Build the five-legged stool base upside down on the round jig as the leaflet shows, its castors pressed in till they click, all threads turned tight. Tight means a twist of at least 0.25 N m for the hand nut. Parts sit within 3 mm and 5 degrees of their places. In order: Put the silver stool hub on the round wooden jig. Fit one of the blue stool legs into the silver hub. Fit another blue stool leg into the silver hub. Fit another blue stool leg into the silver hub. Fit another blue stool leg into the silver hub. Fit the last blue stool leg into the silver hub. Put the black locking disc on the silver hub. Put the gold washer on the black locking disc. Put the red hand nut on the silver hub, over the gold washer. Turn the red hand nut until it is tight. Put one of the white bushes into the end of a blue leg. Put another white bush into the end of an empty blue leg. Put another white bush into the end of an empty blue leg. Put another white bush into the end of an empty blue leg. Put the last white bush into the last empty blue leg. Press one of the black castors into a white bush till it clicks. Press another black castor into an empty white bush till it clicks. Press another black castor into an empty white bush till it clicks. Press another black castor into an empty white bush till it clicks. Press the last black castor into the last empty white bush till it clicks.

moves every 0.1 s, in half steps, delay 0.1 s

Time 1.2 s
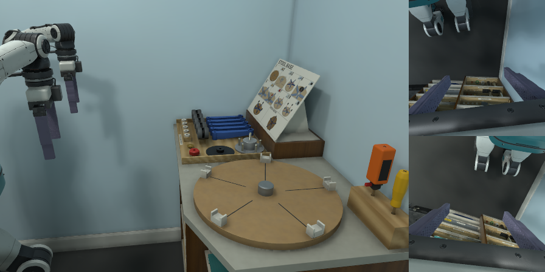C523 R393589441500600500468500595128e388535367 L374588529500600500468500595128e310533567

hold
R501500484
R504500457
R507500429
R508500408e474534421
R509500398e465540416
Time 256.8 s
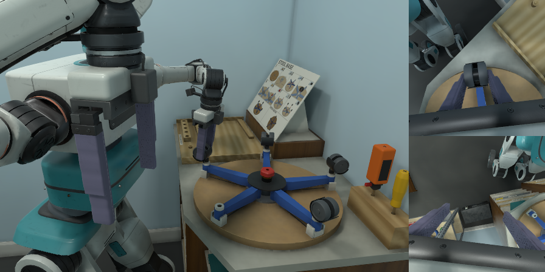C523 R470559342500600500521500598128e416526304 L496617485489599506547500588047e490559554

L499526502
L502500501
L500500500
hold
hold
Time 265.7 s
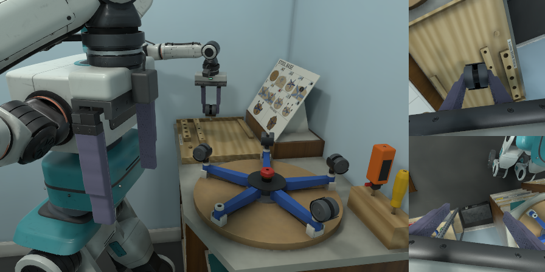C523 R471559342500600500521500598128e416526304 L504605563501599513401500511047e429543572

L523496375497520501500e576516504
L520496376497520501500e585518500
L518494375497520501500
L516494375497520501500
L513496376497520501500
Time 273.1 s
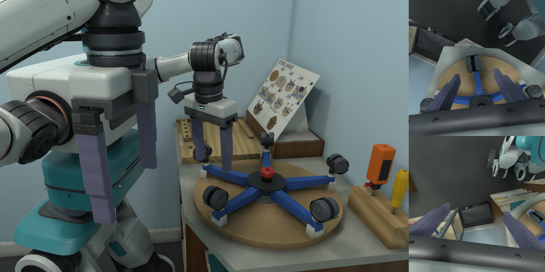C523 R471559342500600500521500598128e416526304 L501589421508599507431500572080e514528489

L455488511
L475496507
hold
hold
hold
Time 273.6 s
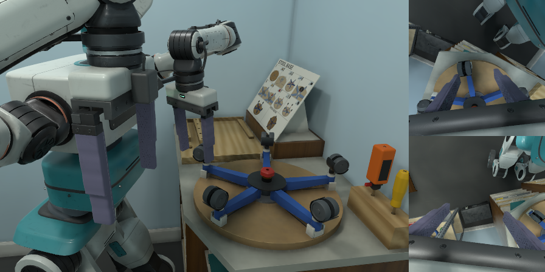C523 R471559342500600500522500598128e416526304 L492585423508599507431500572080e511521489

hold
hold
hold
hold
hold
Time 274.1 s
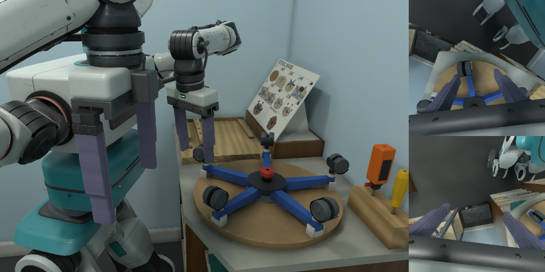C523 R471559342500600500521500598128e416526304 L492585423507599507431500572080e511521489

hold
hold
hold
hold
hold
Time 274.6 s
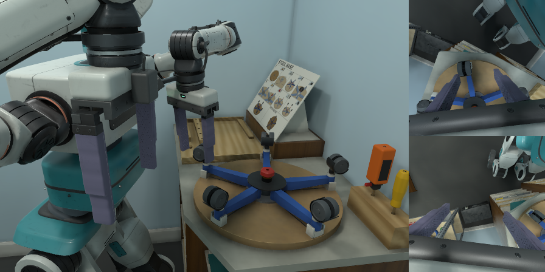C523 R471559342500600500521500598128e416526304 L492585423507599507431500572080e511521489

done
